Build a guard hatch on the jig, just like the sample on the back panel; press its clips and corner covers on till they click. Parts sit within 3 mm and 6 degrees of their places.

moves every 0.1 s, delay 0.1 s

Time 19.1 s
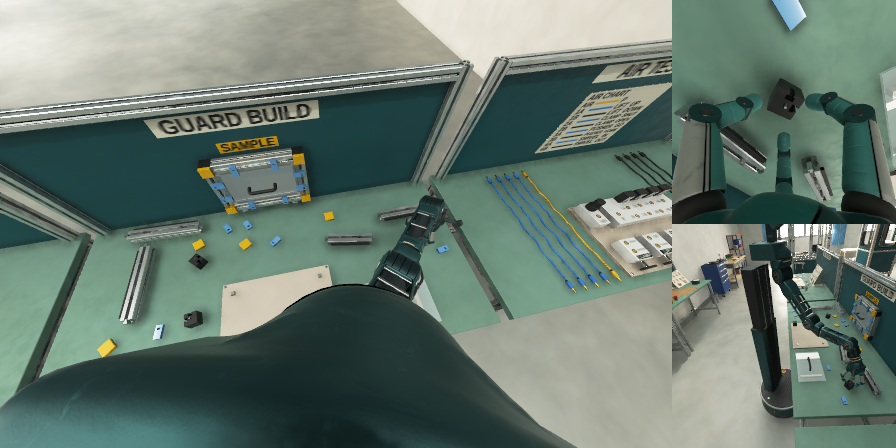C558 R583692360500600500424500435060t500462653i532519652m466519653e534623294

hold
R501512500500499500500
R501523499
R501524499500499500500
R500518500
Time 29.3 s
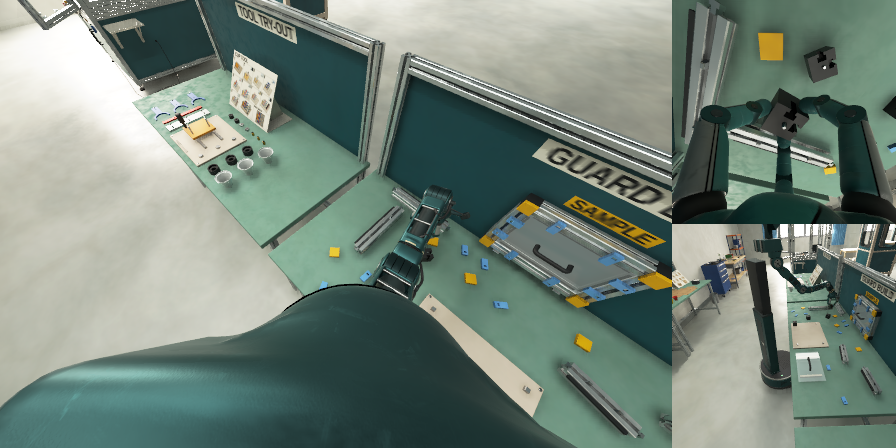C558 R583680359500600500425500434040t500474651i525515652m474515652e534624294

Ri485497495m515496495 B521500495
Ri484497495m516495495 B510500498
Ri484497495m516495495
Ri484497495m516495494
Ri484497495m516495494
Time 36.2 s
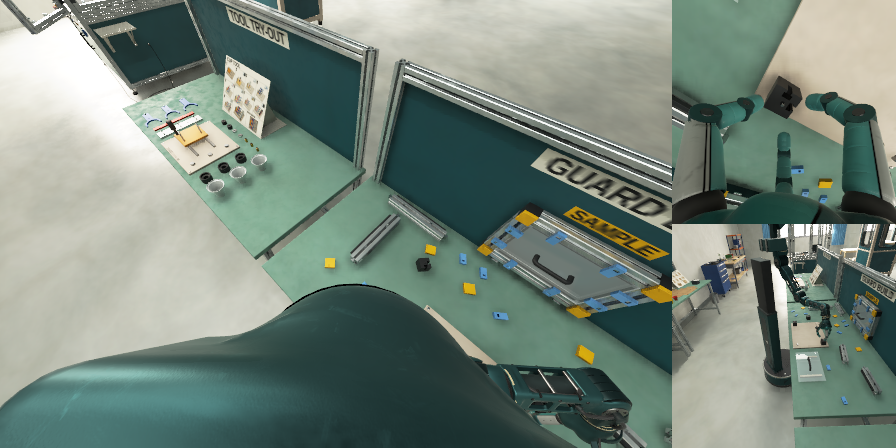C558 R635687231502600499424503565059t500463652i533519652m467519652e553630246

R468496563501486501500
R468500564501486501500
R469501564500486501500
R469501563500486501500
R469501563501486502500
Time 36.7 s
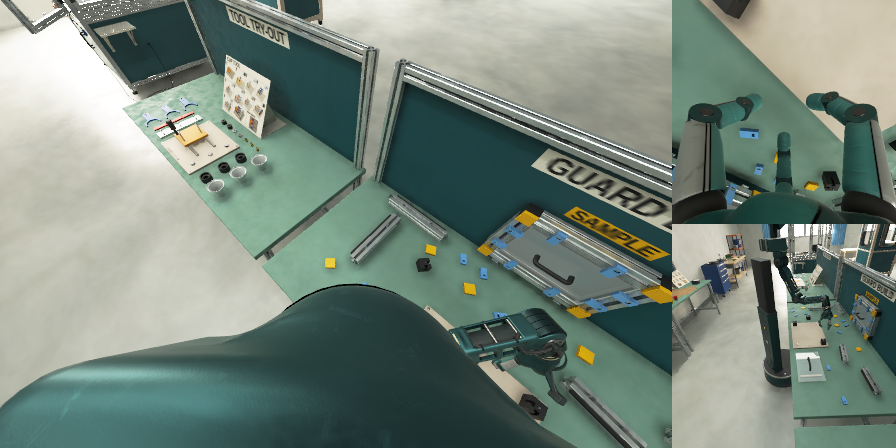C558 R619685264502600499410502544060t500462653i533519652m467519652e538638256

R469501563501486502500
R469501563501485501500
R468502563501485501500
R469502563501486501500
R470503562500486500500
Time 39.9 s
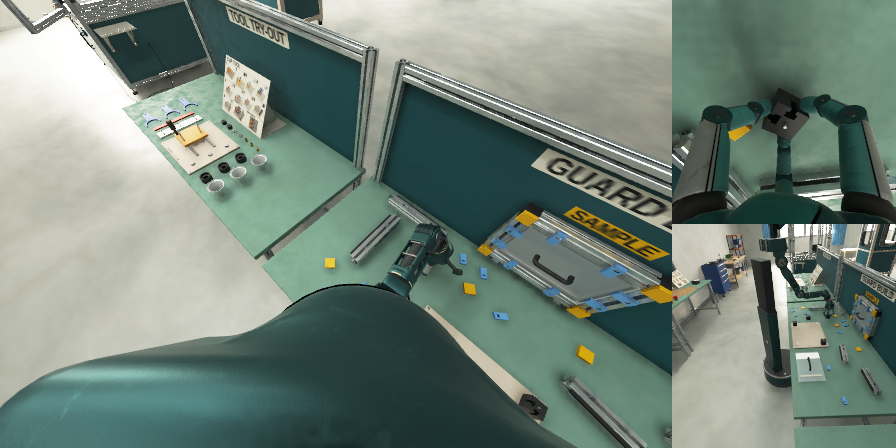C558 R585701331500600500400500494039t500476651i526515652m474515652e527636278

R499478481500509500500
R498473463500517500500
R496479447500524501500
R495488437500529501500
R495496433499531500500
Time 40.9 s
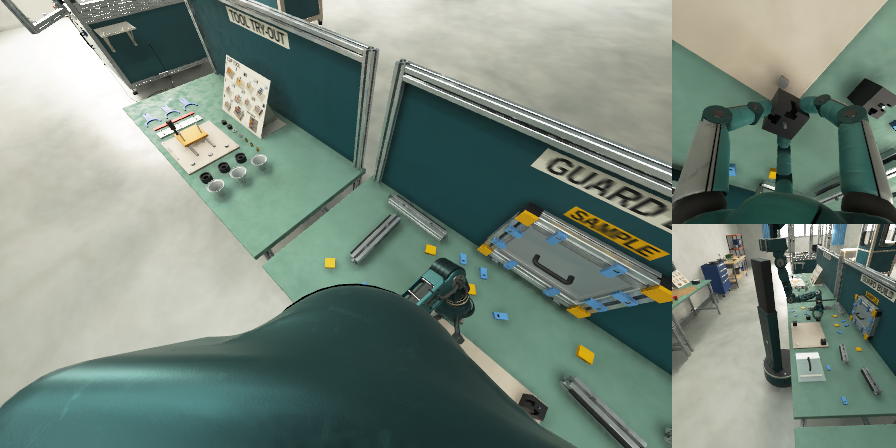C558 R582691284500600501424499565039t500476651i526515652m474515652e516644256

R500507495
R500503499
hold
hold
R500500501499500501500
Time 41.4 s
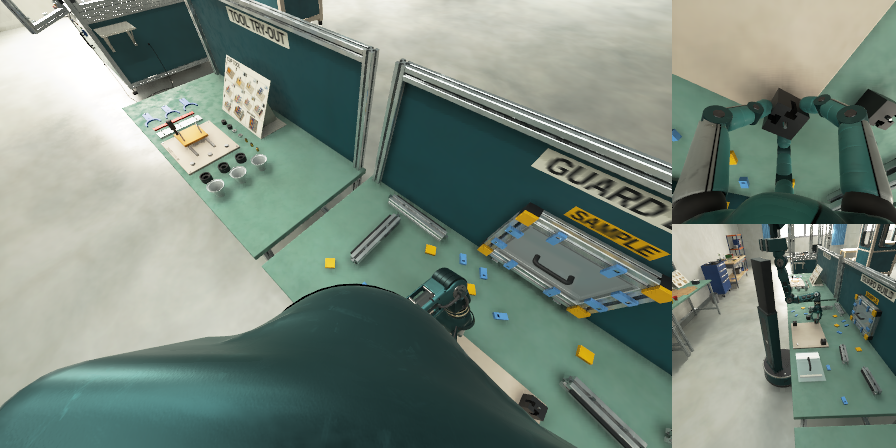C558 R581694280500600500428500570039t500476651i526515652m474515652e515645254

Ri486493495m514493495
R500502501500501501500
R500503501
R500503501t500506498i486493494m514493495
R500504500
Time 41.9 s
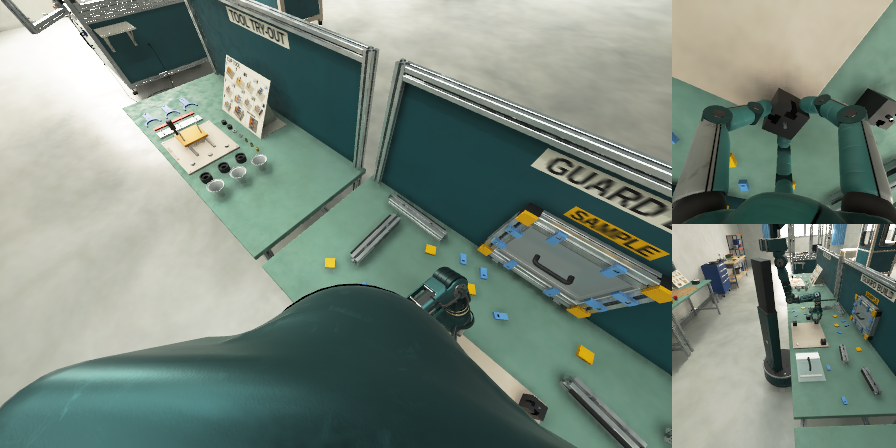C558 R581695280498600500429499570039t500476651i526515652m475515652e516645255

R500505500
R500505500
R500505500
R500505500i486493495m514493495
R500503500i486493495m514493495
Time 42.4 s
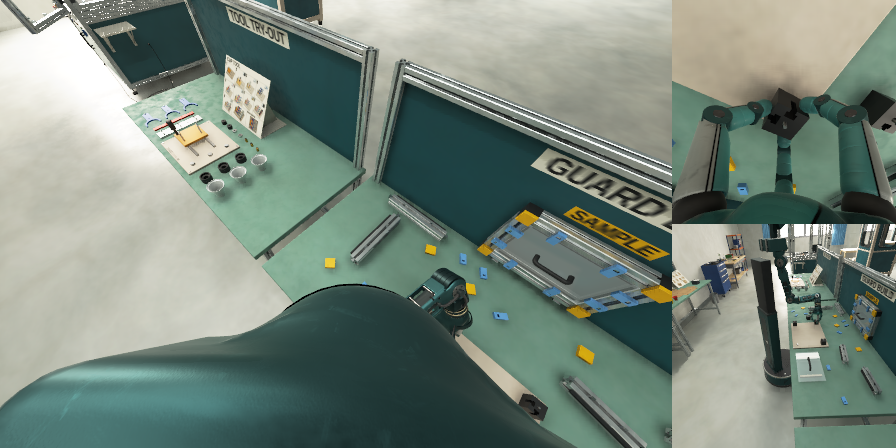C558 R581698281498600500429499570039t500476651i526515652m474515652e516645255

Ri486493495m514493495
Ri486493494m514493494
Ri486493494m514493494
R500501500t500505498i489495496m511495496
Rt500502499i496498499m504498499
R500500500t500499500i501500500m499500500
R500499500t500498500m499501500
R500498500t500498500i501501500m499501500
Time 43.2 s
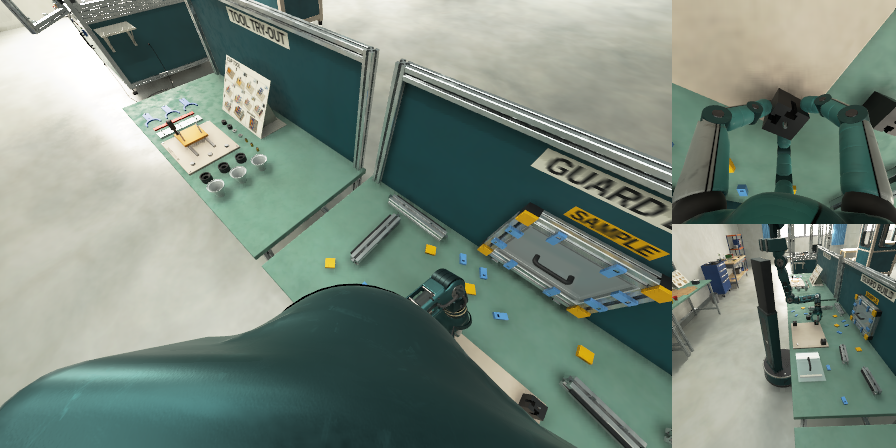C558 R582698281498600500429499570043t500474651i528516652m473516652e516645255

R499492500t500497500i502501500m498501500
R496483501500499500500t500493500i505503500m495503500
R485472505500497500500t500490501i506504500m494504500
R471467510500496500500i504502500
R454477515500494499500t500495501m498501500
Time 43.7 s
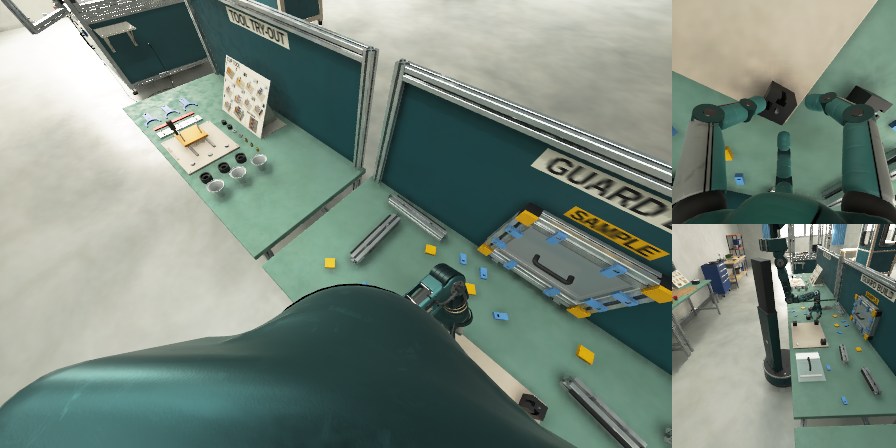C558 R575688283499600500427499568059t500464652i533519652m467519652e513645254

R442492519500492499500
R441504519500491500500
R448510517500492501500
R466514511500495501500
R483515506
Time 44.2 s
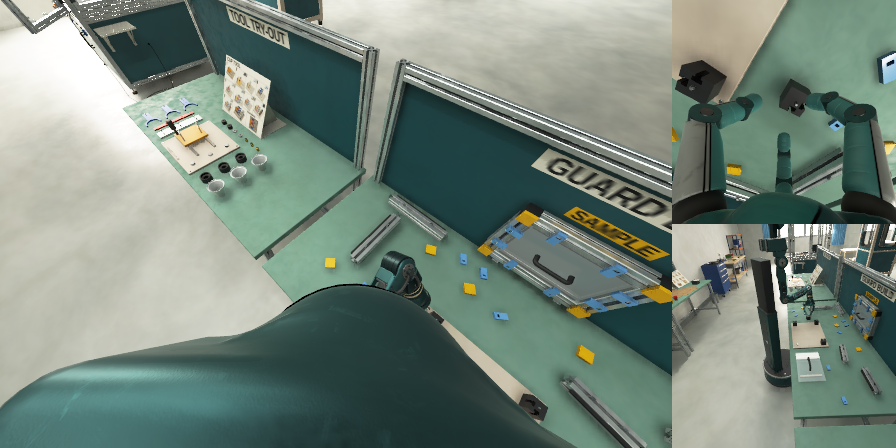C558 R549689291501600499418501558060t500462653i533519652m466519652e503646246

R495510502
R499504501
hold
hold
R500512500
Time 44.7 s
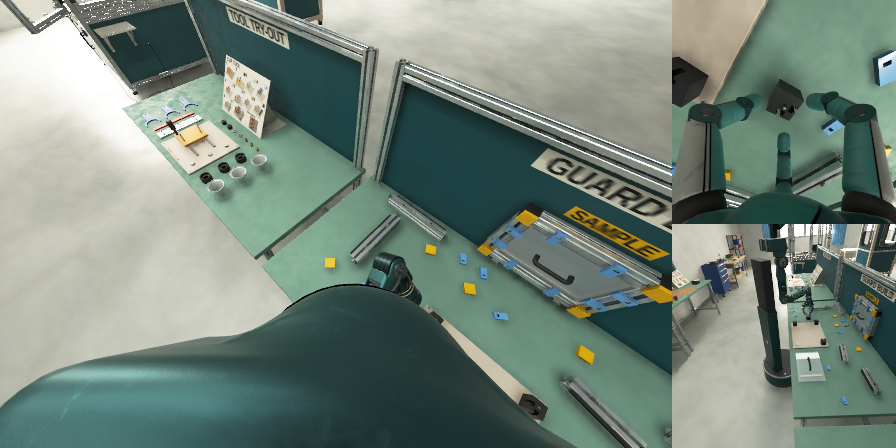C558 R547691292500600500418500557060t500462653i533519652m466519652e502646245

R500523500501500500500
R500525500
R500519500
R500510500
R500503500
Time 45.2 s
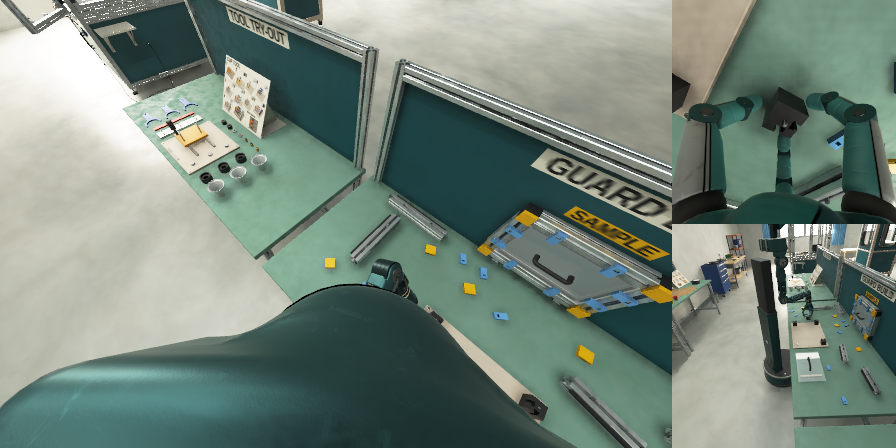C558 R547702292500600500418500557060t500462653i533519652m466519652e502646244

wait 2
Rt500506500i495497500m505497500
Rt500511500i491495500m510494500
Rt500511500i490494500m510494500
Rt500503499i497498499m503498499
Rt500504498i493496497m506496497
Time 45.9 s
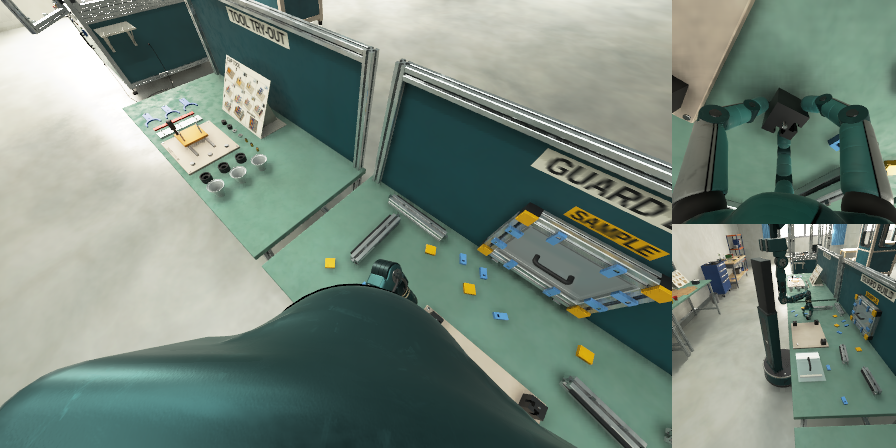C558 R547702292500600500418500557043t500473653i527516653m473515653e502646244

Rt500507497i488493495m512493495
R500496499t500509497i486492495m513492495
R501490498t500507497
R506484487500501500500
R515479469500502500500
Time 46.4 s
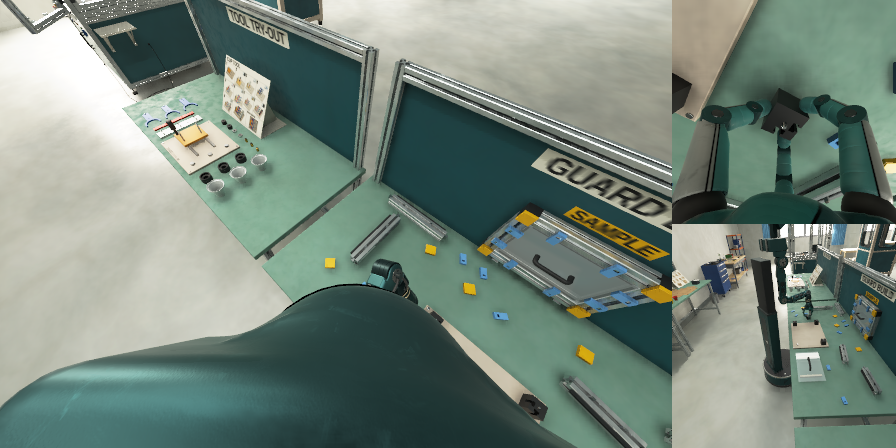C558 R548699291500600501418500558040t500475651i526515652m474515652e501646243

R523480452500502500500m513493495
R529485442500502500500i487493495
R531490437499503499500
R531494436499503499500
R531496437499502499500
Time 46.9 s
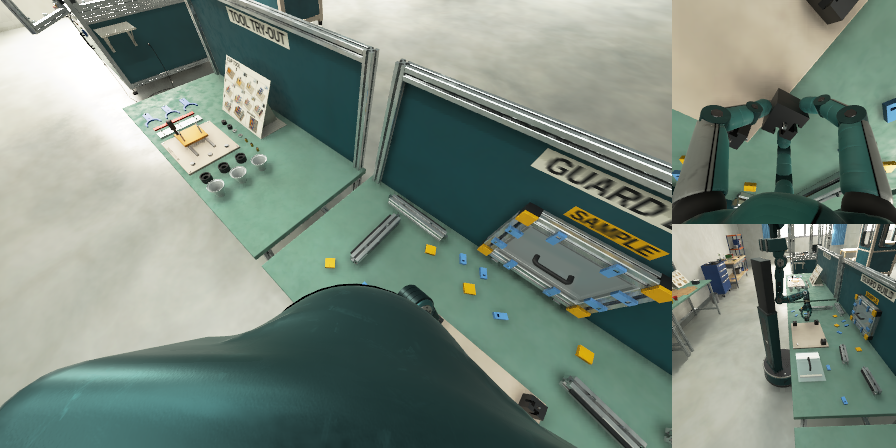C558 R562691263499600501421499561040t500475651i526515652m474515652e493646240

R531498436499502499500
R532499435499503499500
R532500435499503499500
R533500435499503499500
R533500434499503499500
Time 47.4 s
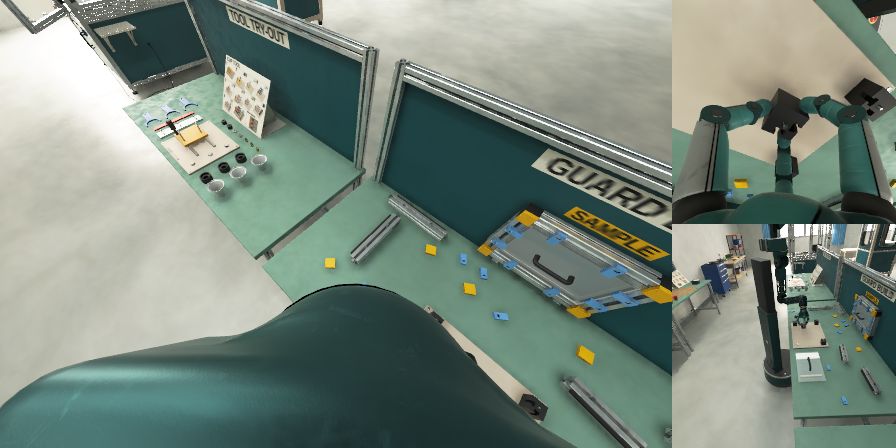C558 R578690229499600501424499565040t500475651i526515652m474515652e503646245

R533499434499502499500
R532500435499502499500
R531502438499503500500
R529504442499503500500
R523507455
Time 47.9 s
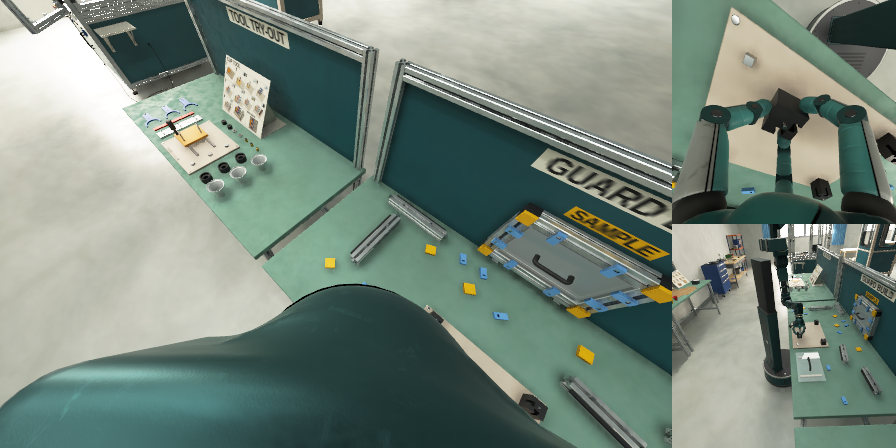C558 R595691195499600501427499569040t500475651i526515652m474515652e526642233

R513510475499501499500t500506498i486493495m514494495
R505509491i486494495m514494495
R502504499i486494495m514494495
Ri486494495m514494495
Ri486494495m514494495
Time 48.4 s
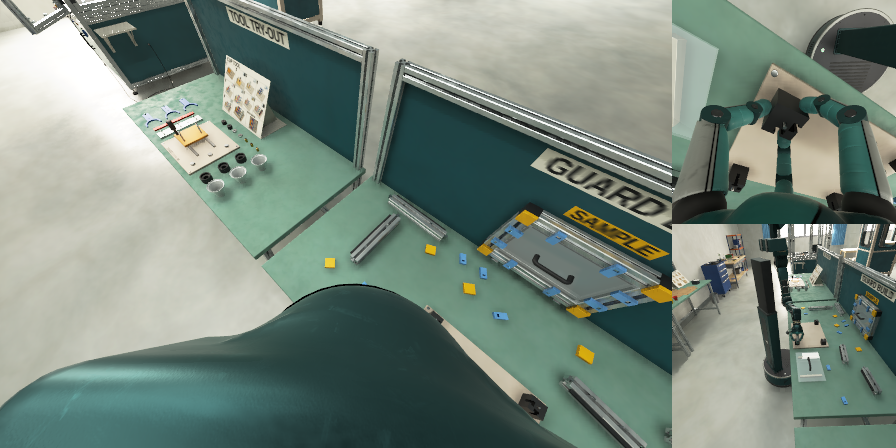C558 R600694185500600500428500570040t500475651i526515652m474515652e530640229

Ri486494495m514494495
Ri486494495m514494495
R501500500i486494494m514494495
R501501500i486494494m514494495
R500502500i486494494m514494494
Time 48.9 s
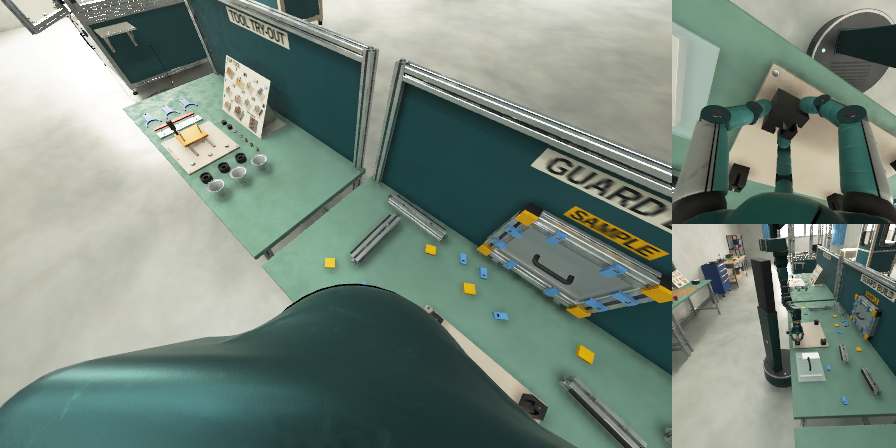C558 R600695185500600500428500570040t500475651i526515652m474515652e530640230

R500503500i486494495m514494495
R500504500i486494495m514494495
R500505500i486494495m514494495
R500505501i486494495m514494495
R500505501i486494495m514494495
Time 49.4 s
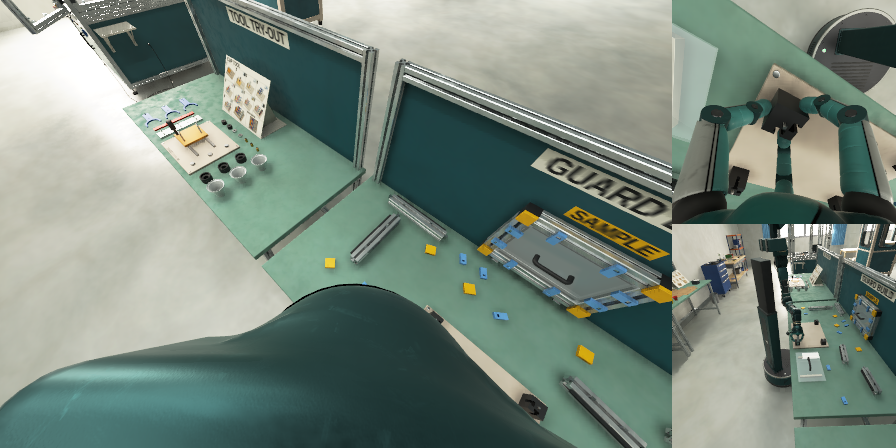C558 R600697185500600500428500570040t500475651i526515652m474515652e530640230

R500506500i486494495m514494495
R500505500i486494495m514495495
Ri486494495m514495495
Ri486494495m514495495
Ri486494495m514495495
Ri485494495m514495495
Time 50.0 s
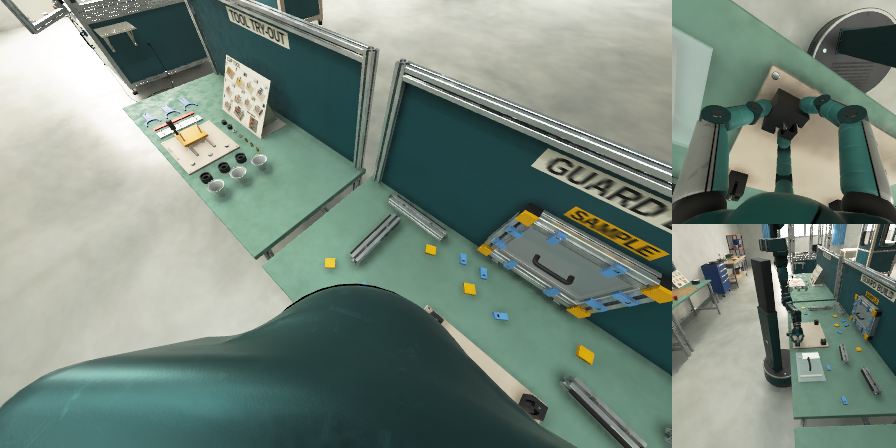C558 R600699185500600500428500570042t500474651i527515652m473515652e530640230

Rt500503499i493497498m507497498
R500500500t500499500i499500500m501500500
R500499500i501500500m499500500
Rt500498500i501501500m499501500
R500495501t500498500i501501500m498501500
R499489502t500497500i502501500m498501500
R499480510500498500500t500490501i508505500m493504500
R498470525500496501500t500484501i513507500m488507500
R496468542500493501500t500481501i516509500m485509500
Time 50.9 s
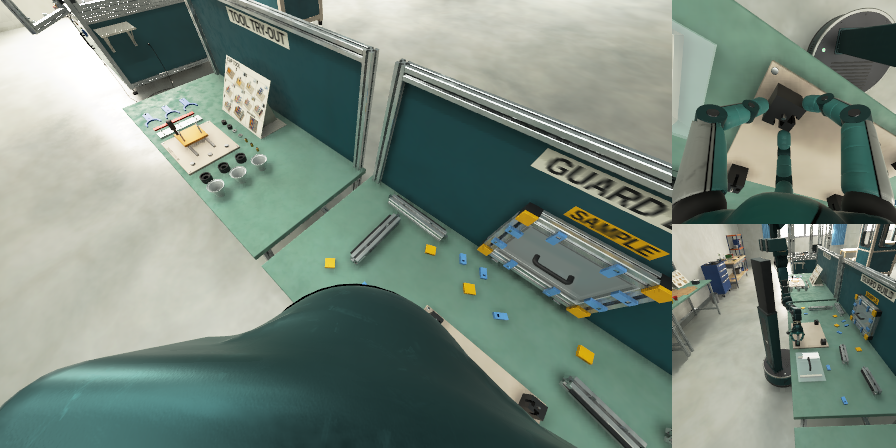C558 R600692188500600500427500568056t500466652i533519652m468518652e528641232

R493476557500490500500i510506500m490506500
R491486565500489500500t500493500i505503500
R489493568500489501500t500497500m498501500
R488497569501489501500
R487500568501489501500
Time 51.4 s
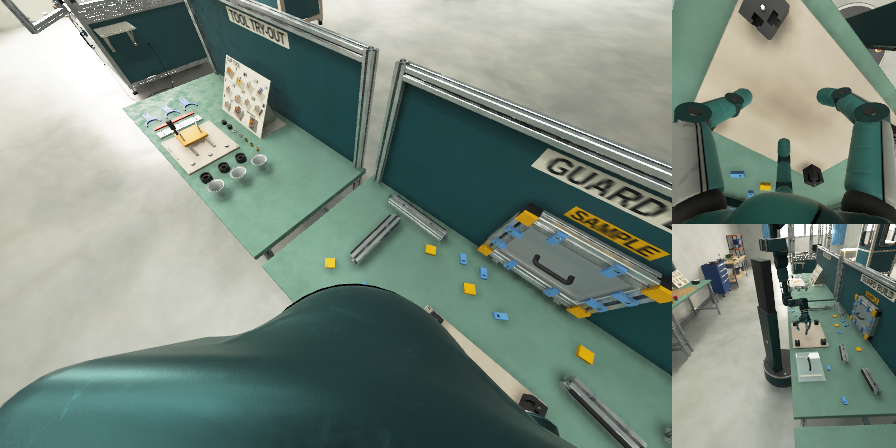C558 R596683216500600499417501556085t500450652i545526652m456525652e520644241

R486501568501488500500
R485501568501488500500
R484501568501489501500
R483501567501489501500
R481501567501489500500
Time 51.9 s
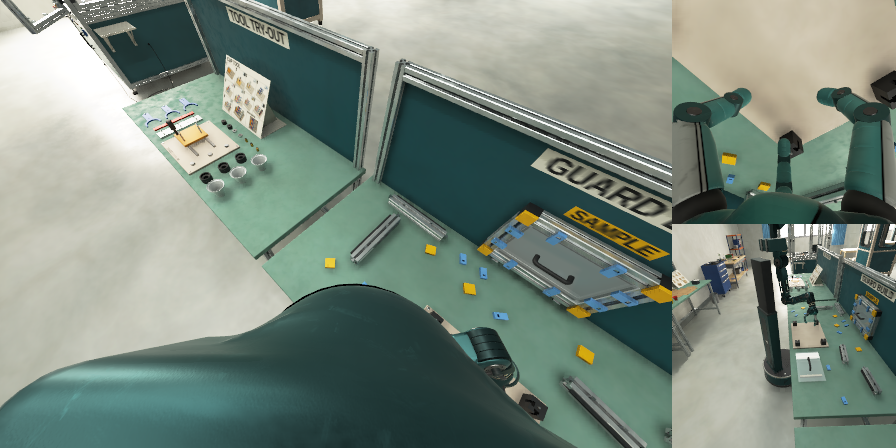C558 R588683256500600499406500535086t500449652i545526652m456525652e510646247

R480501566501489500500
R478500566501489501500
R478501566501489501500
R477501566501489500500
R475501566501489500500
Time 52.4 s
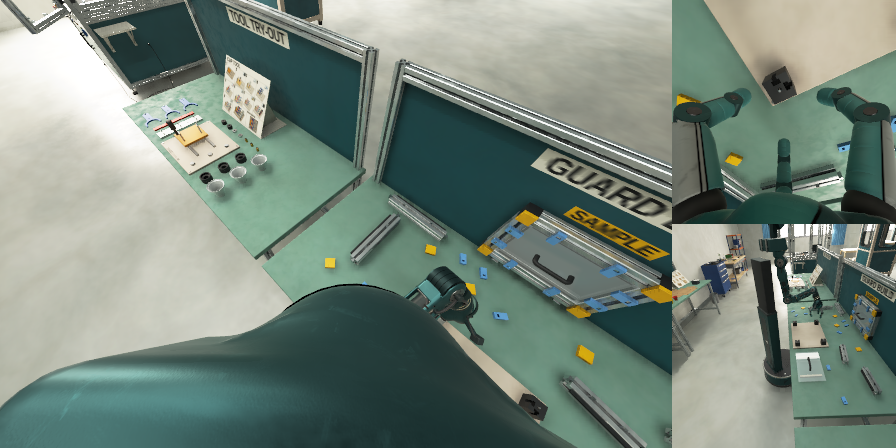C558 R577683287500600499402500518086t500449652i545526652m456525652e511646252

R474502565501489501500
R473502564501489501500
R471503564501489501500
R470503563501489500500
R469504562501488500500
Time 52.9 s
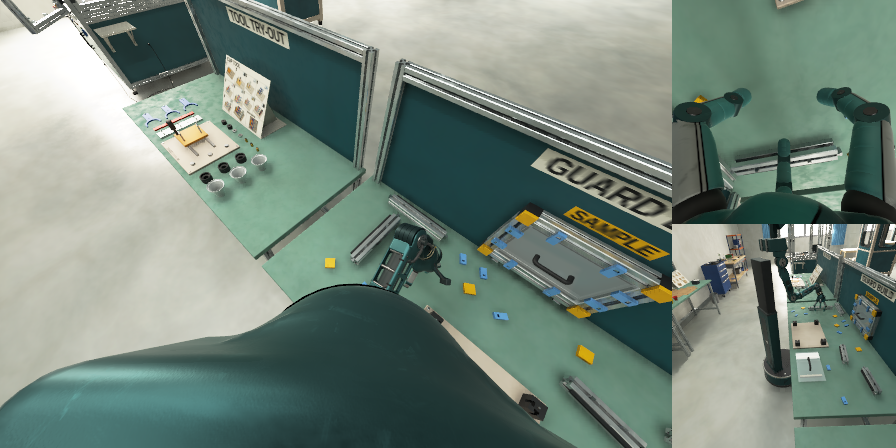C558 R563684322500600499400500497086t500449652i545526652m456525652e514643266

R468505561501488500500
R468508558501489501500
R470510553501490501500
R477512540501492500500
R486511523501495500500
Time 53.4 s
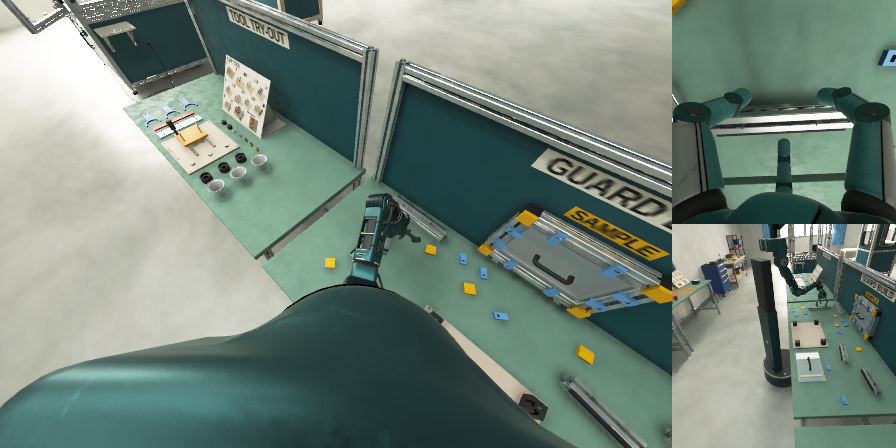C558 R545688355500600499403500475086t500449652i545526652m456525652e512634288

R494508510
hold
hold
R500501499
hold
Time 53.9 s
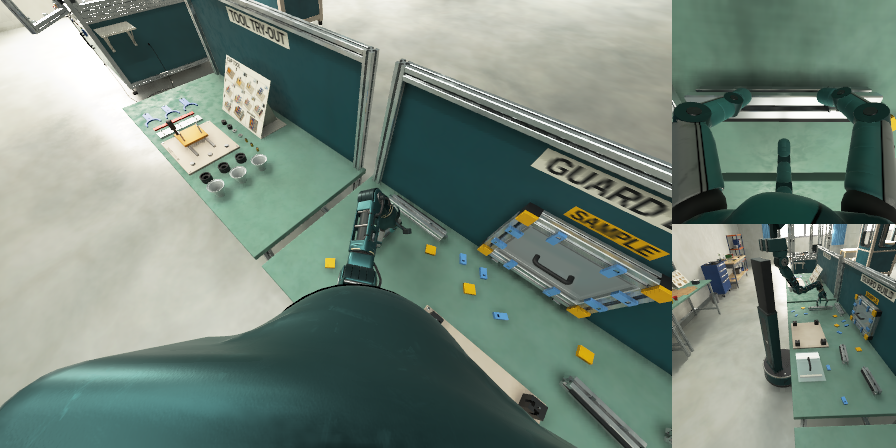C558 R542691360500600500404500473086t500449652i545526652m456525652e512633290

R500507500
R499518501
R499523502
R499522501
R500515500
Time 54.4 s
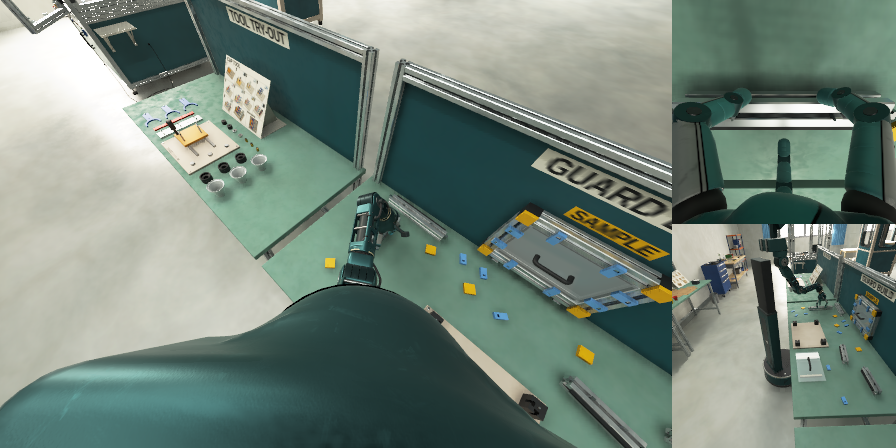C558 R542698360500600500404500473086t500449652i545526652m456525652e512632291

hold
R500501500
hold
hold
Rt500506500i495497500m505497500
Rt500511500i490494500m510494500
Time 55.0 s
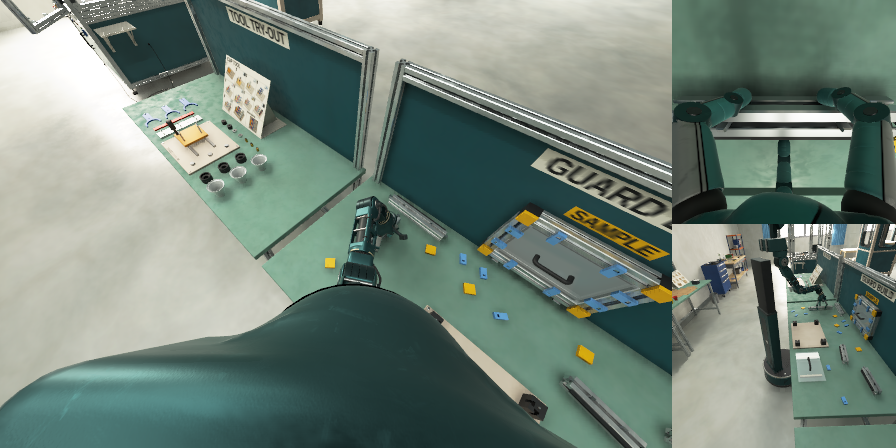C558 R542701360500600500404500473086t500449652i545526652m456525652e512632291

Rt500512500i490494500m510494500
Rt500511500i490494500m510494500
Rt500503499i496498499m504497499
Rt500509497i488493496m514492496
Rt500516495i480488493m523487492
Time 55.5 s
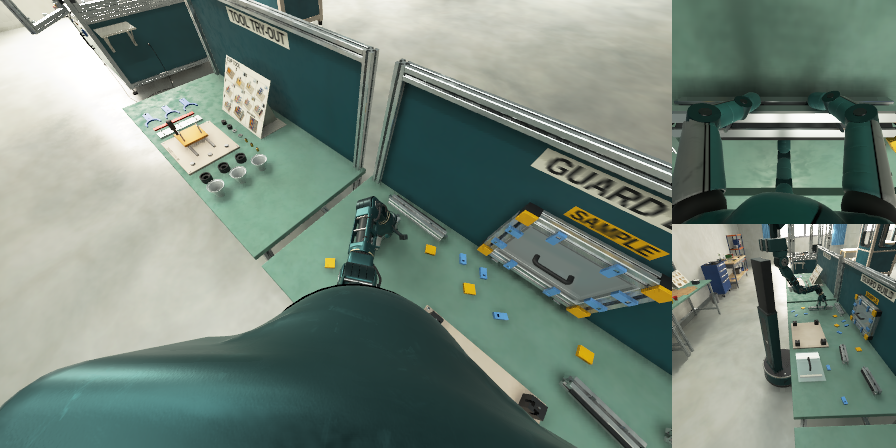C558 R542701360500600500404500473066t500460653i535520653m463521653e512632291

Rt500517495i479488492m524486491
R500497500
R500493500500501500500t500511496i485491494
R503486499501504500500
R508478498503509501500t500509497
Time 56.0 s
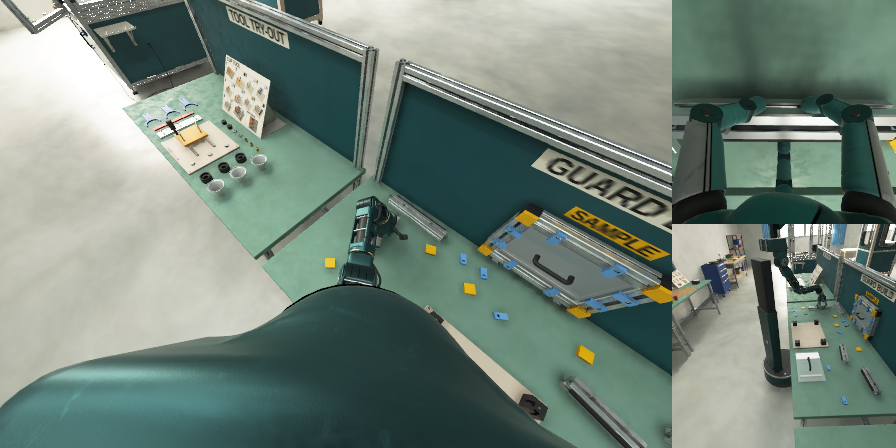C558 R542700359500600500404500473056t500467650i527516650m461522652e512632291

R516473494505518503500
R524475490507528505500
R529482488508534506500
R532488488509535505500
R534492488509535505500
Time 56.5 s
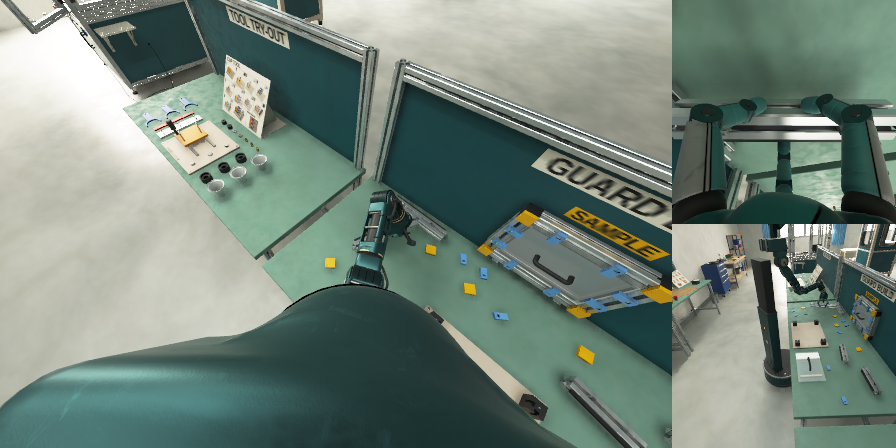C558 R553689356495599513402493518056t500468650i527516650m461522652e518633288

R534495487509535505500
R533496485509535505500
R533497484510535506500
R534497483510535506500
R534497483510535506500
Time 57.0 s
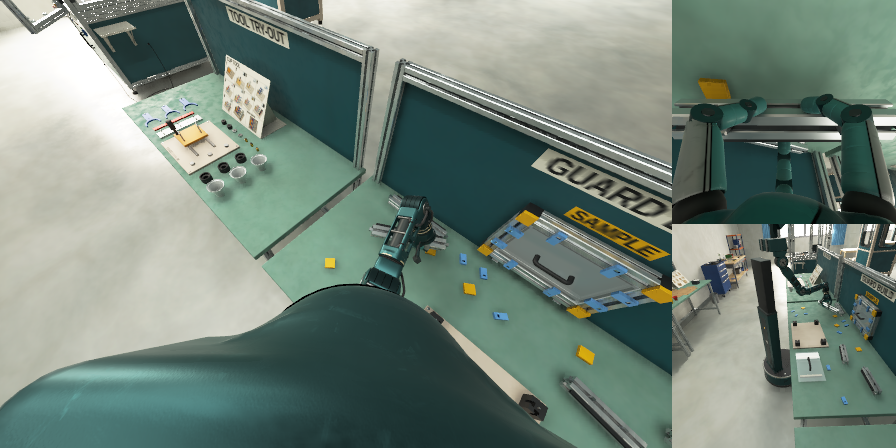C558 R571687349501595533435476572056t500468650i527516650m461522652e527632285

R533495482511534506500
R531492482512534505500
R530490481512534505500
R530488479512534504500
R528487477512535503500
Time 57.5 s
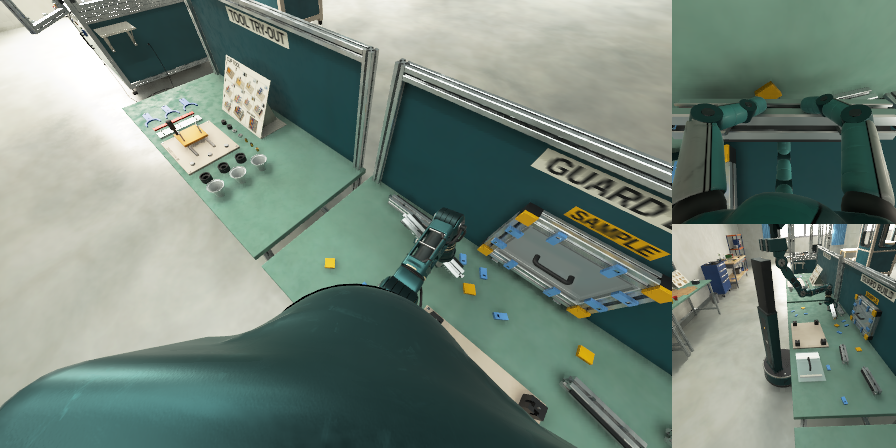C558 R589684340517587547492454588056t500468650i527516650m461522652e534633279

R526486475512535503500
R524486473512535502500
R522487471512534501500
R519489469512534501500
R517488467512535502500
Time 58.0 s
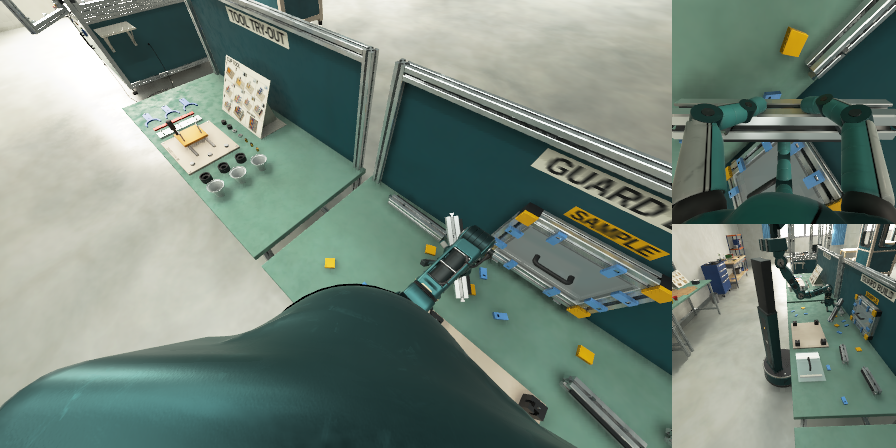C558 R603677325544577545546437563056t500468650i527516650m461522652e535636269

R515489465512535503500
R515491464511535504500
R516493464511534506500
R519493464512534508500
R521495462511533509500
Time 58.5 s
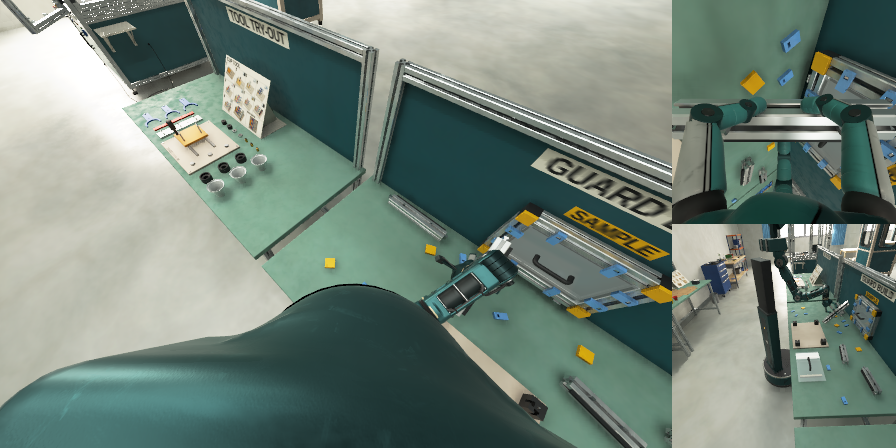C558 R613673306562574526575435507056t500468650i527516650m461522652e536638262

R522496461511533511500
R522497460511533513500
R519498459511532514500
R514499457510531515500
R508501456509531516500
